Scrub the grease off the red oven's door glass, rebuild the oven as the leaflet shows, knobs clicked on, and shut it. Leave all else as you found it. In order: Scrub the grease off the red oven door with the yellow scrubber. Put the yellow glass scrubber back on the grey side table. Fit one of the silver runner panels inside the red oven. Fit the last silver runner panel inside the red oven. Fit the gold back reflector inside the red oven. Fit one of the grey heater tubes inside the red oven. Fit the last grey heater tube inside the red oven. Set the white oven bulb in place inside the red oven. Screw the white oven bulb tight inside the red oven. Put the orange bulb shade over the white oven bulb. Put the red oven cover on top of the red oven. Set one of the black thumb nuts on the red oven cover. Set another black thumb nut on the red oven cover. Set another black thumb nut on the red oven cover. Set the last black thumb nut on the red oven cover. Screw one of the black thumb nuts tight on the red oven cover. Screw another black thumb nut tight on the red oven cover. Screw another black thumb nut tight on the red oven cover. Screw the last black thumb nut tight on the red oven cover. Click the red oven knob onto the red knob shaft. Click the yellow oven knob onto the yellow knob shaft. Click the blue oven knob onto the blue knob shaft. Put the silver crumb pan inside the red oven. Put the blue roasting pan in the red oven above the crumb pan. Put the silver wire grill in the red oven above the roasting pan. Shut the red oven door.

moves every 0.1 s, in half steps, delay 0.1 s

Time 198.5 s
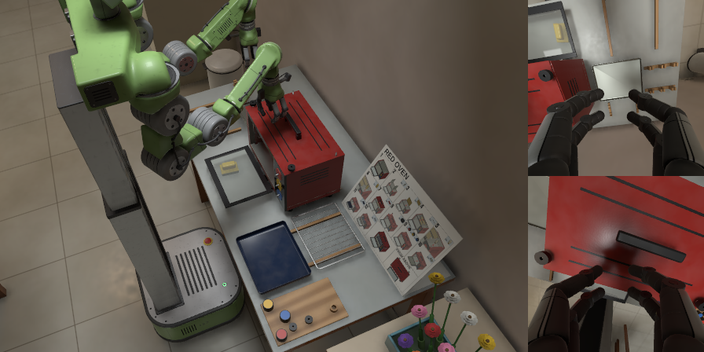C551 R500783548500600501563501422035t519474647i518525647m482525647r482475647e451741492 L478776621500600500480500598034t519525646i518475647m482475646r482525646e419740578

R569494383498550498500
R562498378498552500500
R553504374498552500500e508514460
R544510371498552500500
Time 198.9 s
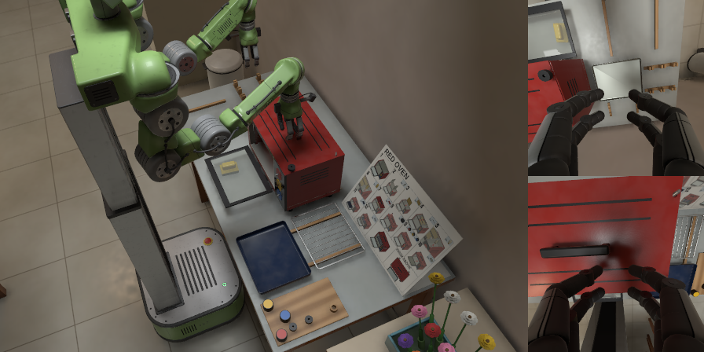C551 R515782524500600501530500405035t519474647i518525647m482525647r482475647e453741482 L478776621501600500480500598034t519525646i518475647m482475646r482525646e419740578

R535514369498552498500
R529518368498552498500
R523524367498550500500
R519528366498550500500
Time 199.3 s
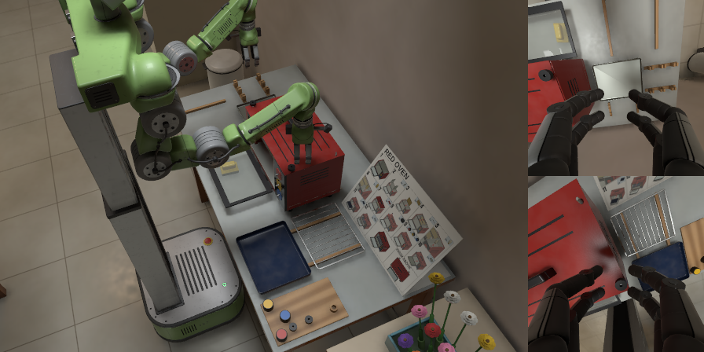C551 R523784496500600500492500400035t519474647i518525647m482525647r482475647e453745474 L478776621501600500480500598034t519525646i518475647m482475646r482525646e420740578

R517532368498550498500
R513538369498550500500
R509542370498550500500
R504548373498552498500
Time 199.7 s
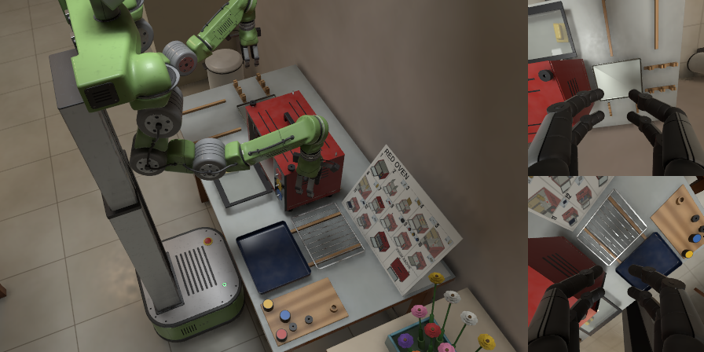C551 R527791469500600500457500410035t519474647i518525647m482525647r482475647e452749466 L478776621501600500480500598034t519525646i518475647m482475646r482525646e420740578

R499556378498550498500
R497562378498550500500
R495564381498550500500
R493566381498550498500
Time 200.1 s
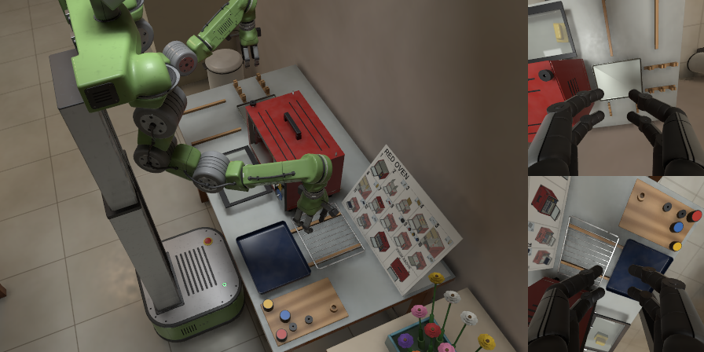C551 R527803443499600501427500431035t519474647i518525647m482525647r482475647e454756459 L478776621501600500480500598034t519525646i518475647m482475646r482525646e420740578

R493566381498550498500
R493566381498550498500
R493568383498552498500
R492572387498552498500
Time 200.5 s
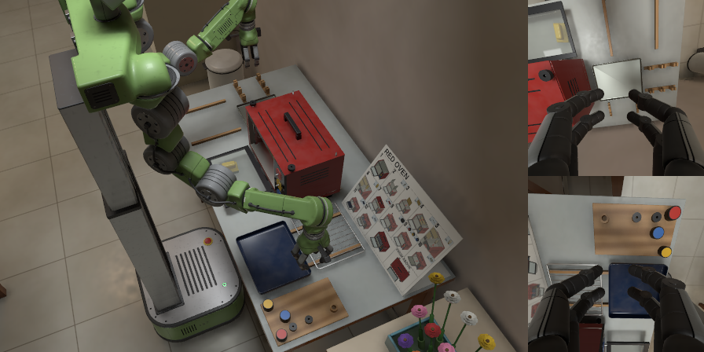C551 R525817417499600501407500462035t519474647i518525647m482525647r482475647e457761451 L478776621501600500480500598034t519525646i518475647m482475646r482525646e420740578

R493582402498552498500
R494588420498550498500
R496578450498540498500
R498560478498528498500
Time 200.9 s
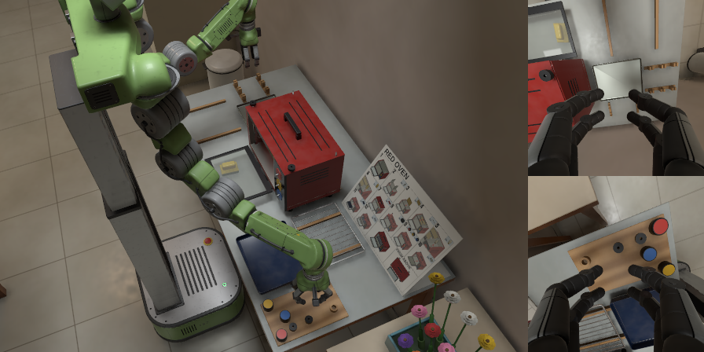C551 R524834396499600501400499499035t519474647i518525647m482525647r482475647e462763441 L478776621501600500480500598034t519525646i518475647m482475646r482525646e420740578

R499538496498516498500
R498518502498508498500
R498506502498504498500
hold
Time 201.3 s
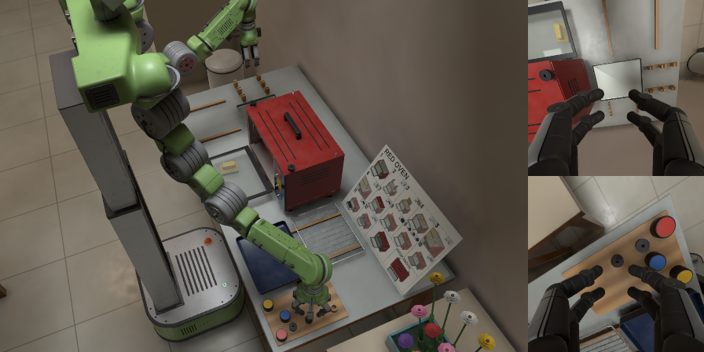C551 R524843393499600500401499513035t519474647i518525647m482525647r482475647e464764438 L479776621500600500480500598034t519525646i518475647m482475646r482525646e420740578

hold
hold
hold
R496498503
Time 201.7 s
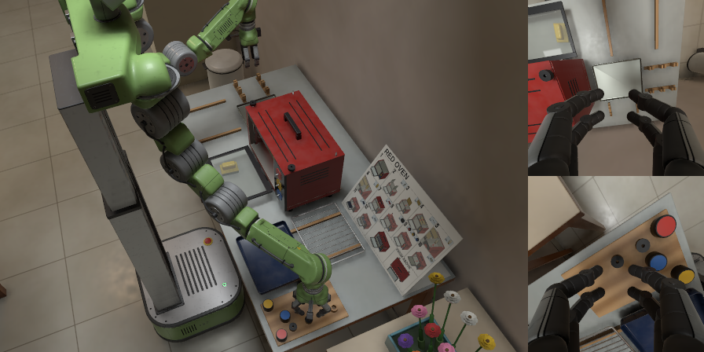C551 R524844393499600500401500514035t519474647i518525647m482525647r482475647e464764438 L478776621500600500480500598034t519525646i518475647m482475646r482525646e420740578

hold
hold
hold
R496512503t500501500
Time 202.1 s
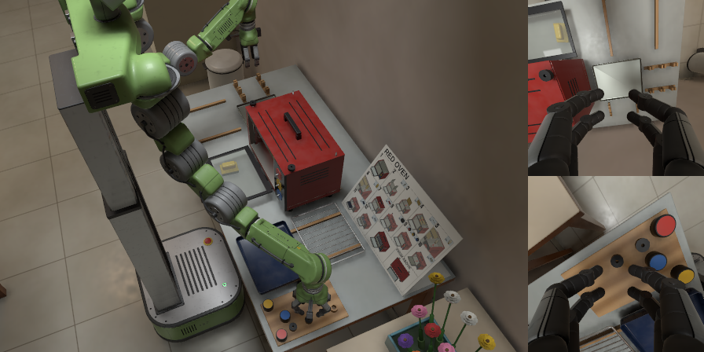C551 R524844394500600500401500514035t519474647i518525647m482525647r482475647e463764439 L478776621500600500480500598034t519525646i518475647m482475646r482525646e420740578

R495528505
R493542505
R494548503500500498500
R494544503
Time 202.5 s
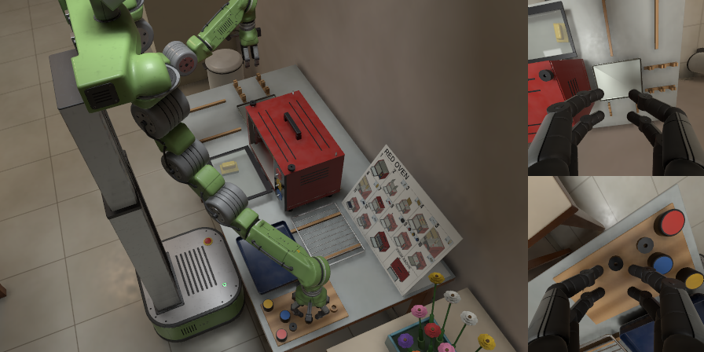C551 R523851395499600500401499514034t519475647i518525647m482525647r482475647e464765438 L478776621500600500480500598034t519525646i518475647m482475646r482525646e420740578

R496530501
R498514500
hold
hold
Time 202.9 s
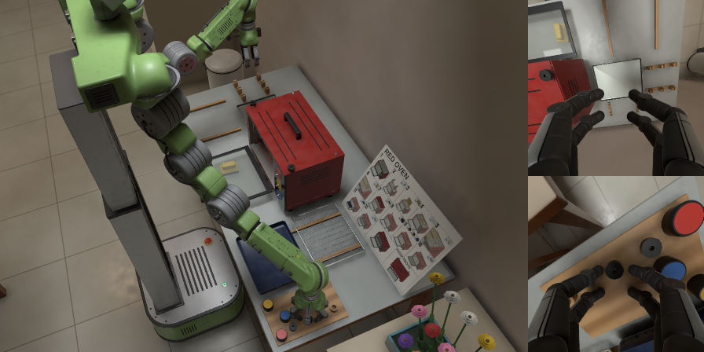C551 R523857395500600500401500514034t519475647i518525647m482525647r482475647e465765437 L479776621500600500480500598034t519525646i518475647m482475646r482525646e420740578

hold
R498498500t500503500i500497500m500497500r500503500
R500498500500502500500t500505500i500492500m500495500r500509500
Rt500505500i500490500m500495500r500505500
R498498500500498500500t500505500i500495500m500495500r500505500
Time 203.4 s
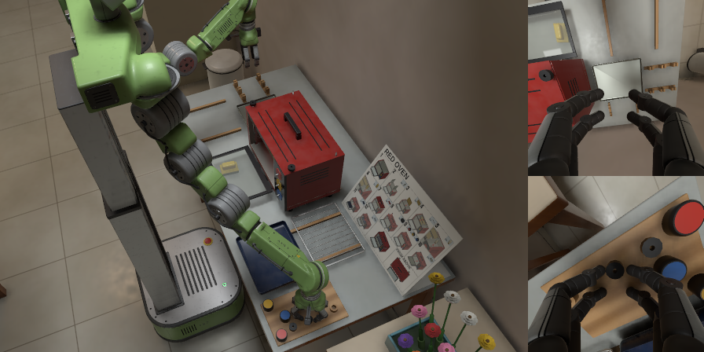C551 R523857394500600500401500515026t519479647i518521647m482522647r482480647e465765437 L478776621500600500480500598034t519525646i518475647m482475646r482525646e420740578

Rt500505500i500496500m500495500r500504500
Rt500501500i500499500m500498500r500502500
Rt500504498i500491497m500495498r500506498
Rt500508496i500485494m500489495r500511495
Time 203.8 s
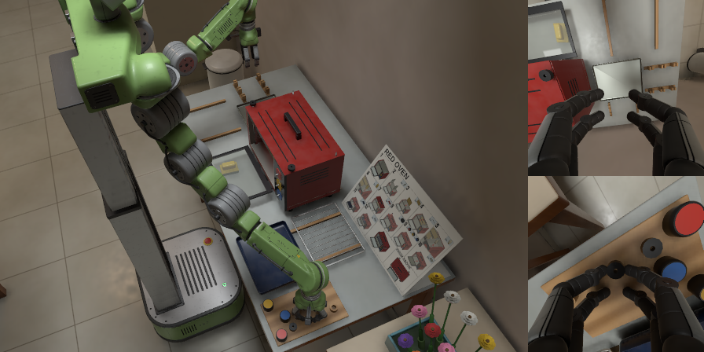C551 R523857394500600500401500514022t519481647i518519647m482517647r482483647e466765437 L478776621500600500480500598034t519525646i518475647m482475646r482525646e420740578

Rt500512495i500481492m500486494r500515493
R498494500i500483493r500511495
R498476500t500512496i500483494m500494498r500506498
R499454504r500504499
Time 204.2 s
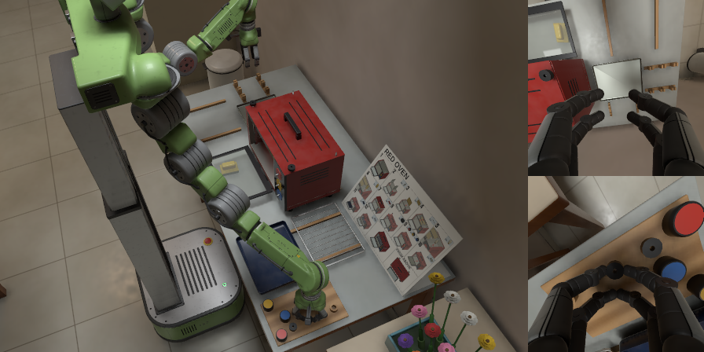C551 R523856395500600500401500514019t519482646i518517646m482507642r482494642e465765437 L479776621500600500480500598034t519525646i518475647m482475646r482525646e420740578

R499436516500494500500
R502428532500486500500
R508424562500474500500
R513422587500462500500
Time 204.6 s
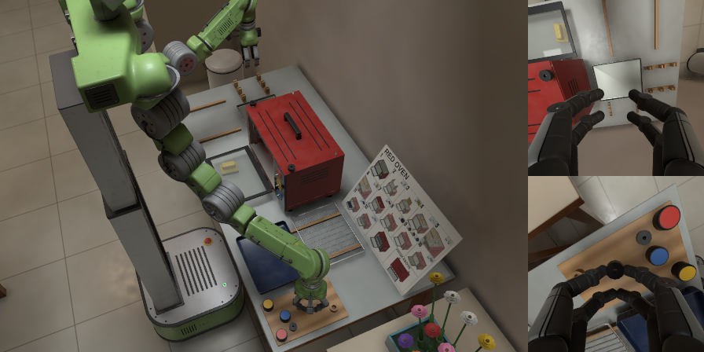C551 R524842399500600499400500507019t519482646i518517646m482507642r482494642e462766441 L478776621500600500480500598034t519525646i518475647m482475646r482525646e420740578

R518420602502456502500
R519420606502454502500
R519420606502452502500
R517422607502452502500
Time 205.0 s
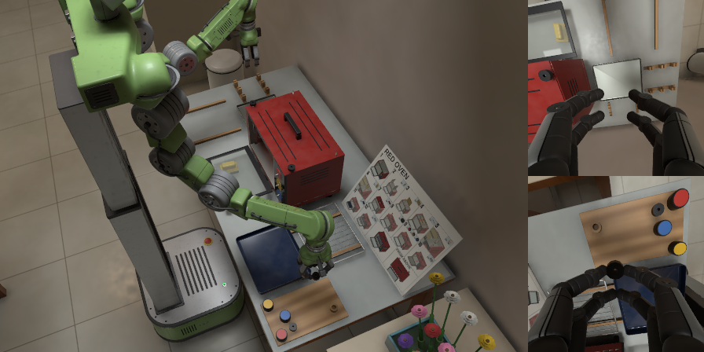C551 R528826420500600499403500475019t519482646i518517646m482507642r482494642e458766451 L478776621500600500480500598034t519525646i518475647m482475646r482525646e420740578

R519420606502454502500
R519420606500454500500
R519420606500452500500
R517424609502452502500
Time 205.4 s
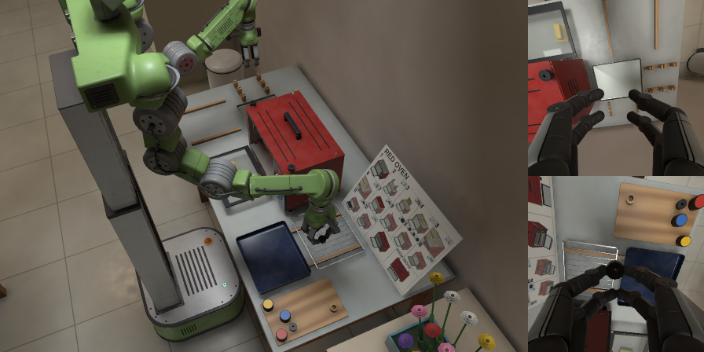C551 R533809443501600499417500444019t519482646i518517646m482507642r482494642e458761458 L478776621500600500480500598034t519525646i518475647m482475646r482525646e420740578

R514428613502452502500
R509434617502452502500
R505442619502452502500
R501448622500452500500
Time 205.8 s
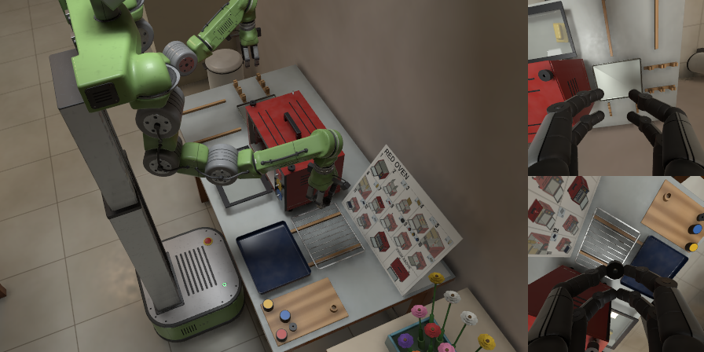C551 R536794467500600500441500419019t519482646i518517646m482507642r482494642e461753465 L478776621500600500480500598034t519525646i518475647m482475646r482525646e420740578

R496456625500452500500
R492464626502454502500
R490470628502454502500
R487472629502454500500
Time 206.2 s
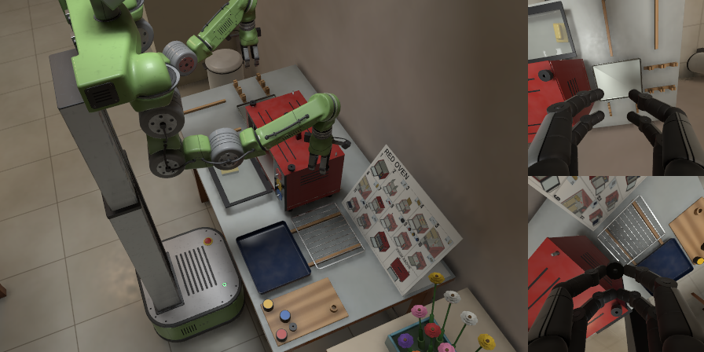C551 R536786493500600499473499404019t519482646i518517646m482507642r482494642e464746474 L478776621500600500480500598034t519525646i518475647m482475646r482525646e420740578

R483478630502454500500
R480482628502452500500
R478486629502454500500
R476490627502454500500
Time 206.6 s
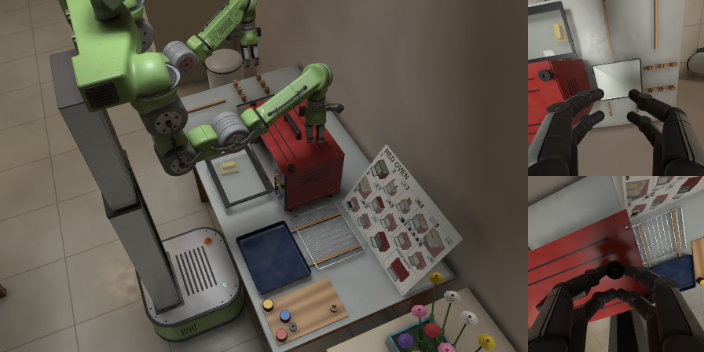C551 R533782522500600499508499400019t519482646i518517646m482507642r482494642e467741485 L478776621500600500480500598034t519525646i518475647m482475646r482525646e419740578

R472496626502454500500
R470500626502454500500
R468504627502454500500
R465508625504454499500
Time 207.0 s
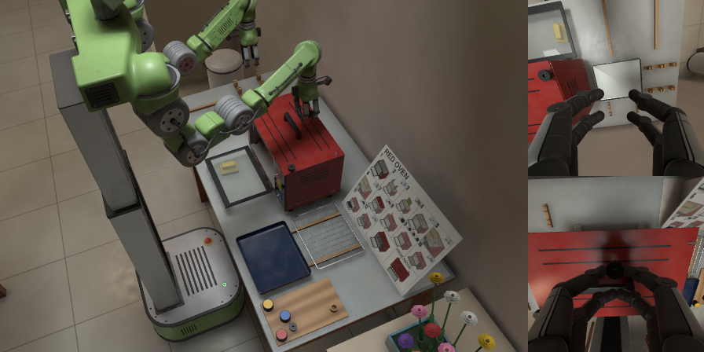C551 R528781549500600499541499409019t519482646i518517646m482507642r482494642e470736499 L478776621500600500480500598034t519525646i518475647m482475646r482525646e419740578

R463512623504454499500
R463514621502454500500
R465518615502456500500
R467524602504460499500
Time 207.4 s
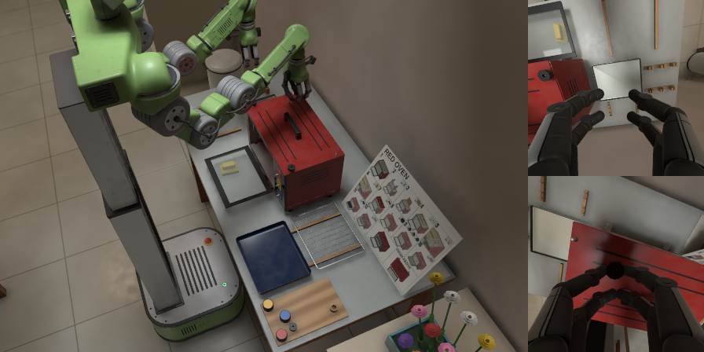C551 R520784576499600498569499428019t519482646i518517646m482507642r482494642e471731516 L478776621501600500480500598034t519525646i518475647m482475646r482525646e419740578

R474522574504470499500
R482518544504480499500
R491510518
R498504500504498499500
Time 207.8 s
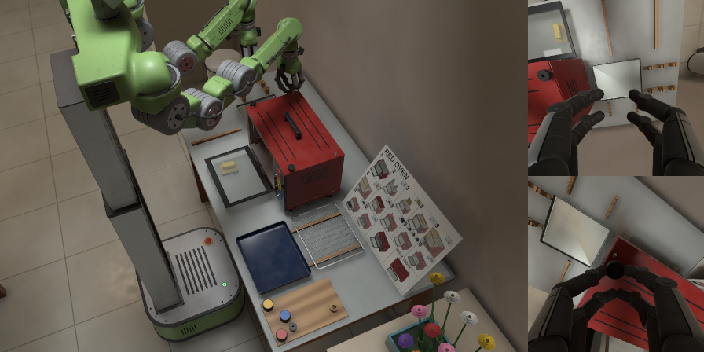C551 R515789591499600499582500443019t519482646i518517646m482507642r482494642e471725528 L478776621501600500480500598034t519525646i518475647m482475646r482525646e419740578

hold
hold
hold
hold
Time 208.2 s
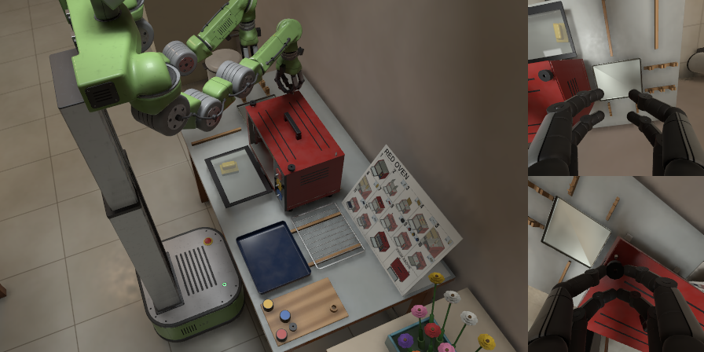C551 R515789591500600500582500443019t519482646i518517646m482507642r482494642e471725528 L478776621501600500480500598034t519525646i518475647m482475646r482525646e419740578

R499498496
R499498494
hold
hold
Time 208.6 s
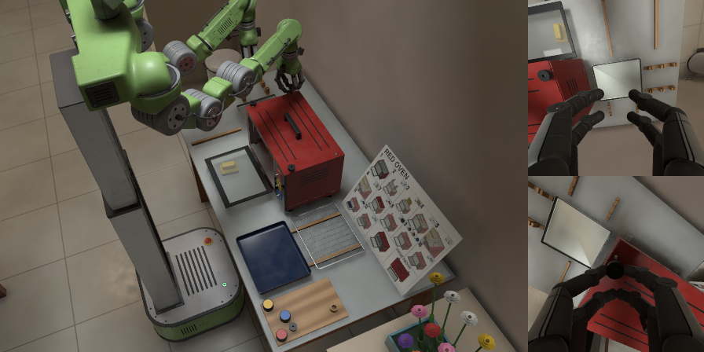C551 R515789591500600500582500443019t519482646i518517646m482507642r482494642e471726527 L478776621501600500480500598034t519525646i518475647m482475646r482525646e419740578

R499498494
hold
hold
hold
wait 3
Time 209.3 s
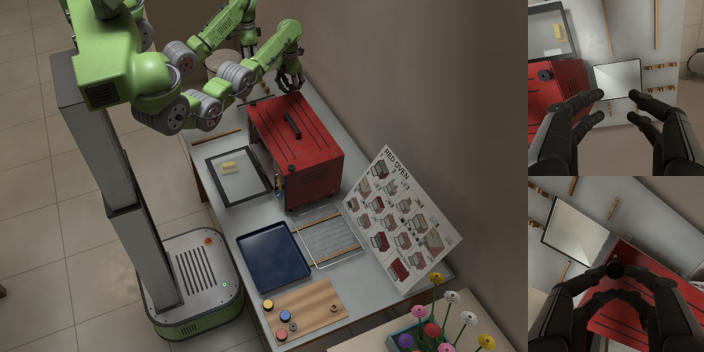C551 R516789591500600500582500443019t519482646i518517646m482507642r482494642e471726527 L478776621501600500480500598034t519525646i518475647m482475646r482525646e419740578

R499500496
R500504500
R500506502
R500506502
R502508502500500498500
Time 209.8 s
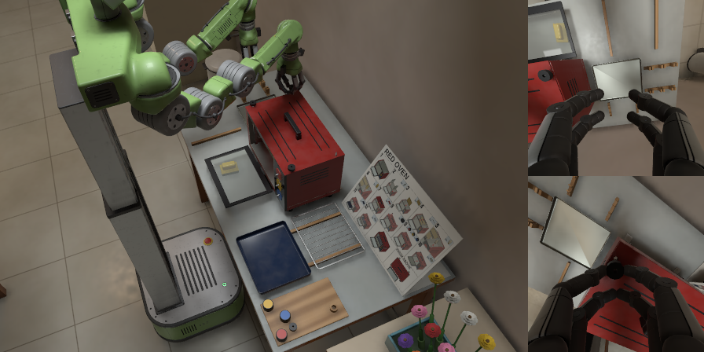C551 R516790592500600500582500443019t519482646i518517646m482507642r482494642e471725528 L478776621501600500480500598034t519525646i518475647m482475646r482525646e419740578

R502506502
R500506502
R500508500
R500508498
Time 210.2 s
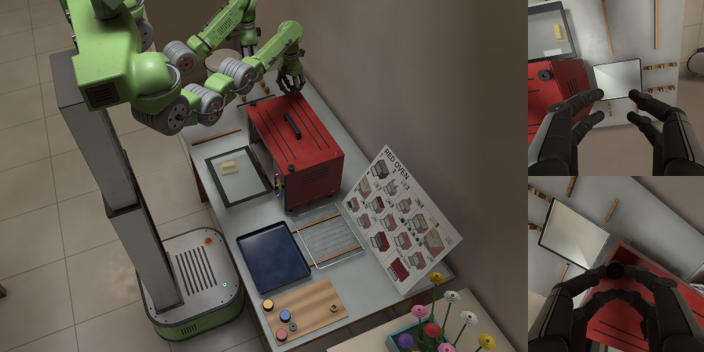C551 R517792593500600500582499443019t519482646i518517646m482507642r482494642e472724529 L478776621501600500480500598034t519525646i518475647m482475646r482525646e419740578

R499508496
R499508494
R497508494
R497508494
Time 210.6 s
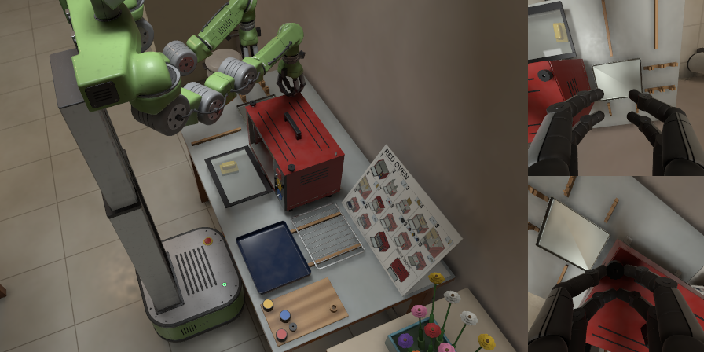C551 R517794593500600500582500443019t519482646i518517646m482507642r482494642e472724530 L478776621501600500480500598034t519525646i518475647m482475646r482525646e419740578

R497508496
R497506496
R497498496
hold
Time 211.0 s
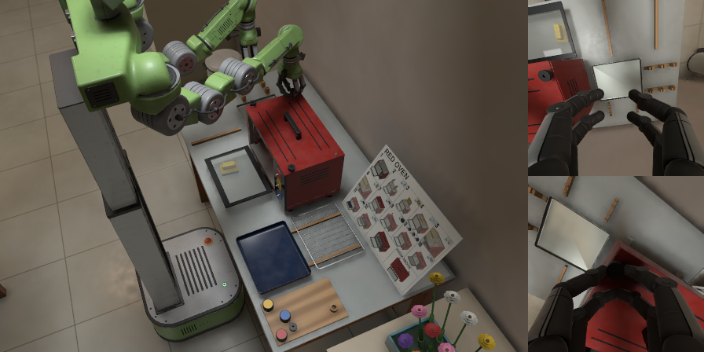C551 R517796593501600500582499443019t519482646i518517646m482507642r482494642e472725530 L478776621501600500480500598034t519525646i518475647m482475646r482525646e419740578

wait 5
Rt500505498i500492497m500498499r500502499
R497496496t500499500i500500501m500501500r500499500
Ri500501500
Rt500498500i500501500m500502500r500498500
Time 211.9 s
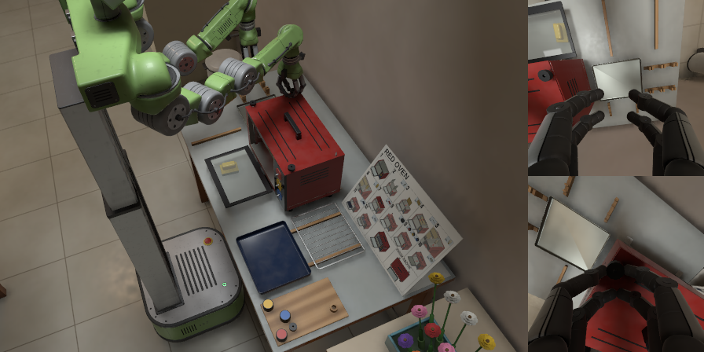C551 R517796593500600500582500443022t519481647i518518647m482508643r482493643e472725530 L478776621501600500480500598034t519525646i518475647m482475646r482525646e419740578

Rt500498500i500502499m500502500r500498500
Rt500497500i500503499m500503500r500497500
Rt500494500i500507499m500511502r500487502
R499498494t500496500i500505500m500513503r500486503
Rm500512503r500488503
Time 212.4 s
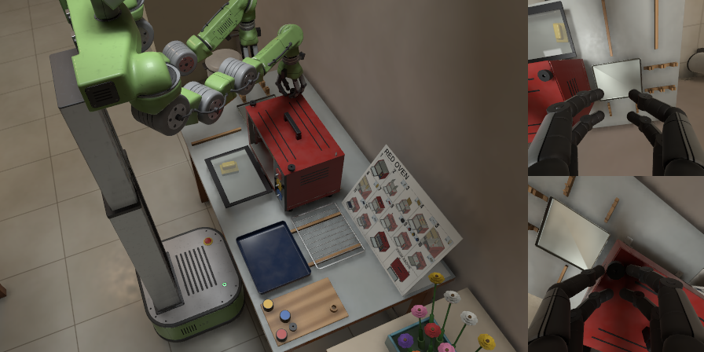C551 R517796593500600500582500443032t519476647i518523646m482515644r482485644e472724530 L478776621501600500480500598034t519525646i518475647m482475646r482525646e419740578

Rr500493502
Rm500504501r500496501
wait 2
R497496494
R497482493
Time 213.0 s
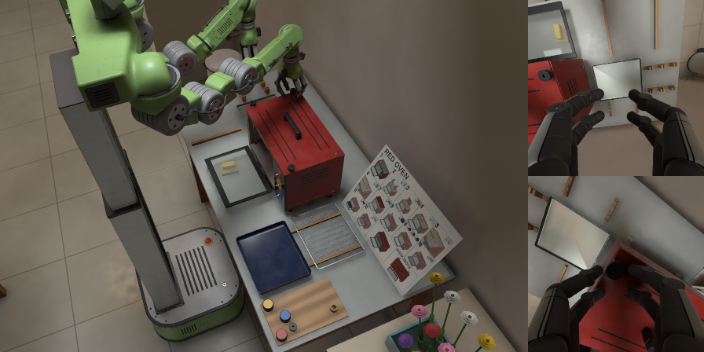C551 R517796593500600500582500443034t519475647i518525646m482524646r482476646e472725530 L478776621501600500480500598034t519525646i518475647m482475646r482525646e419740578

R498462490500502500500
R503454463500518500500
R507458423500540500500e494552446
R510470386500556500500r500499500
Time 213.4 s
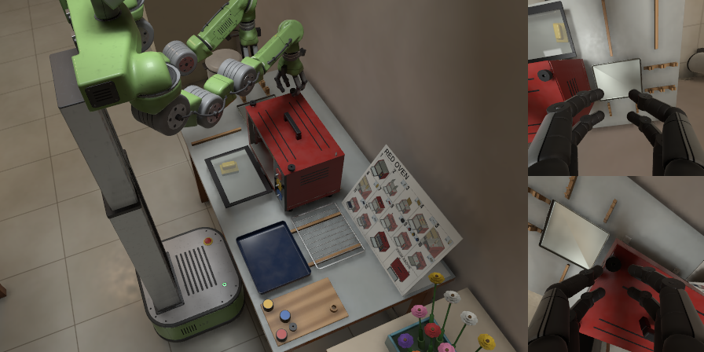C551 R518789591501600500579499439034t519475647i518525646m482525646r482475646e472726527 L478776621501600500480500598034t519525646i518475647m482475646r482525646e419740578

R513476367500566500500
R516482362498570502500
R516486364498570502500
R516488364498572502500
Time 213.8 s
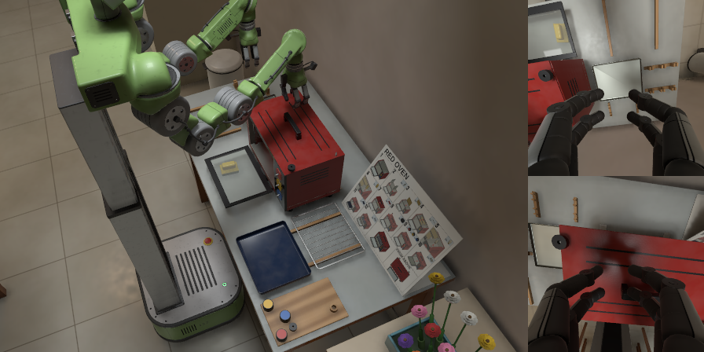C551 R520784565501600501544501410034t519475647i518525646m482525646r482475646e468739509 L478776621501600500480500598034t519525646i518475647m482475646r482525646e419740578

R516490364496572503500
R520492364496572503500
R522496363496572501500
R524502363496572501500
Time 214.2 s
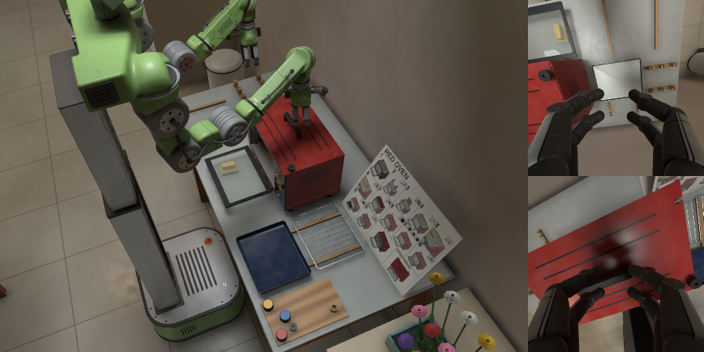C551 R524781537500600501494501400034t519475647i518525646m482525646r482475646e464744493 L478776621501600500480500598034t519525646i518475647m482475646r482525646e419740578

R526508364498572502500
R531514366498572502500
R531520368498572500500
R529524368498570500500
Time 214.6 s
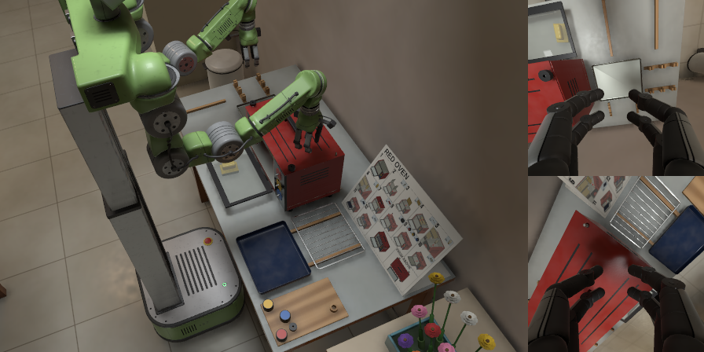C551 R529783509500600501444501417034t519475647i518525646m482525646r482475646e462747480 L478776621501600500480500598034t519525646i518475647m482475646r482525646e419740578

R527526368498572500500
R521530369498572500500
R513534369498572500500
R503538369498572500500
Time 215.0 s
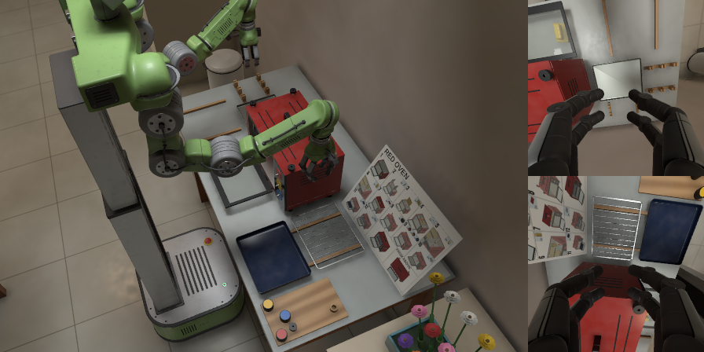C551 R535788481500600501410500456034t519475647i518525646m482525646r482475646e463753470 L478776621501600500480500598034t519525646i518475647m482475646r482525646e419740578

R493542373498572500500
R484546375498570500500
R476550378498570500500
R468552380498570500500
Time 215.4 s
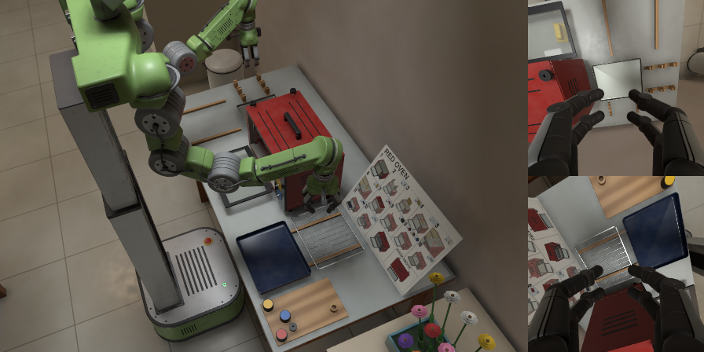C551 R534797454499600501400499508034t519475647i518525646m482525646r482475646e462760461 L478776621501600500480500598034t519525646i518475647m482475646r482525646e419740578

R465552383498570500500
R465552383498570498500
R465552383498570498500
R465554383498568500500
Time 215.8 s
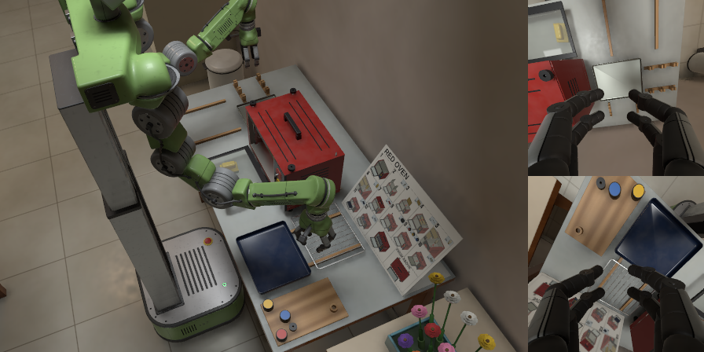C551 R527809428500600501418499557034t519475647i518525646m482525646r482475646e458768454 L478776621501600500480500598034t519525646i518475647m482475646r482525646e420740578

R465554383498568500500
R467556384498570500500
R467558384498572500500
R469568394498574500500
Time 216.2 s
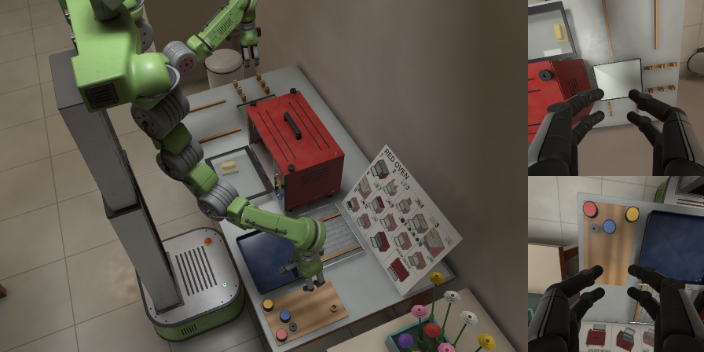C551 R520821403499600501456499590034t519475647i518525646m482525646r482475646e457771445 L478776621501600500480500598034t519525646i518475647m482475646r482525646e420740578

R472580410498574498500
R482578438498562498500
R490564471498546498500
R497542493496528499500
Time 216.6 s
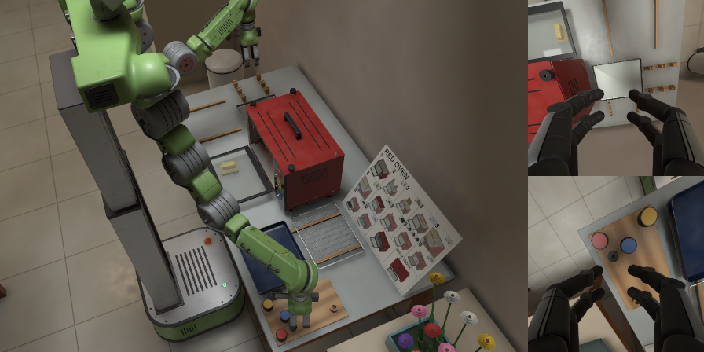C551 R514837384500600502507498600034t519475647i518525646m482525646r482475646e458770436 L478776620501600500480500598034t519525646i518475647m482475646r482525646e420740578

R498522502498514500500
R498508502498506500500
R498502502
hold
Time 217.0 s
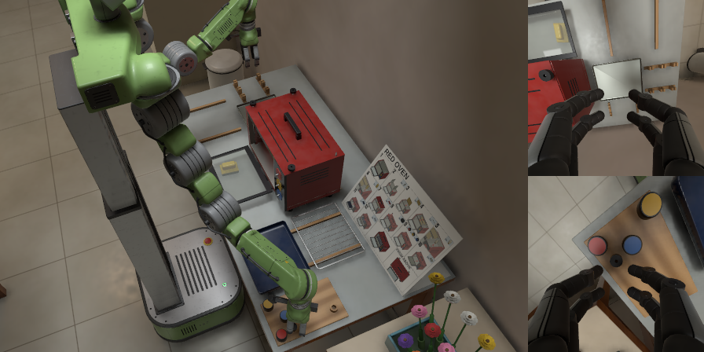C551 R514843383499600501521500598034t519475647i518525646m482525646r482475646e459770435 L479776621500600500480500598034t519525646i518475647m482475646r482525646e420740578

hold
hold
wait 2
R497498505
hold
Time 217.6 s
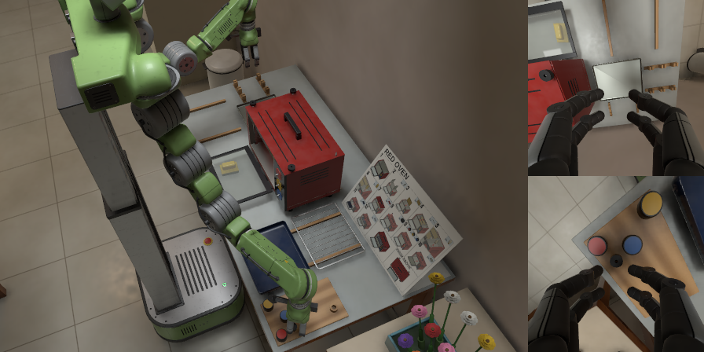C551 R514844383499600500521500598034t519475647i518525646m482525646r482475646e459770435 L478776621500600500480500598034t519525646i518475647m482475646r482525646e420740578

hold
hold
R498512502500498498500
R499528504
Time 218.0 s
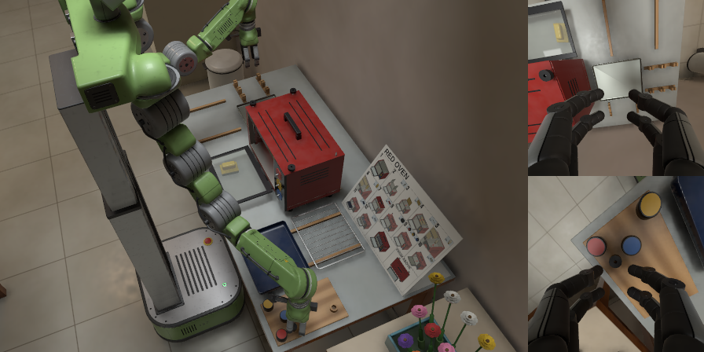C551 R514844383499600500521500598034t519475647i518525646m482525646r482475646e459770436 L478776621500600500480500598034t519525646i518475647m482475646r482525646e420740578

R499544504
R500548502500498498500
R500542502
R498530500
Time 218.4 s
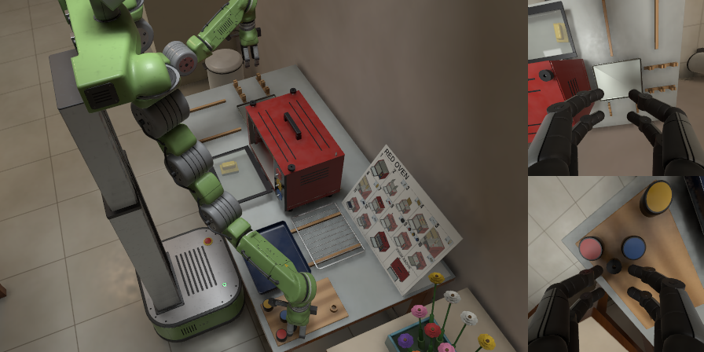C551 R514852384500600500520500598034t519475647i518525646m482525646r482475646e460770435 L478776621500600500480500598034t519525646i518475647m482475646r482525646e420740578

R498514500
hold
hold
R496498501500502500500t500503500i500498500m500498500r500502500 L506502497500486500500
